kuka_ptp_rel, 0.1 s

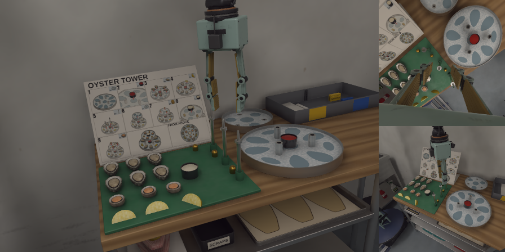R joints -25 41 101 0 37 -18, 750 334 210, 2 1 -100, 69 -73 1, 66. Torso joints 222. Base. Camera 400 -472 505, 25 89 -38, 95 -31 -9

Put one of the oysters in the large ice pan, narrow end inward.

PTP_REL {A1 -1.08, A2 -1.16, A3 2.86, A4 -0.21, A5 -1.56, A6 -4.32}
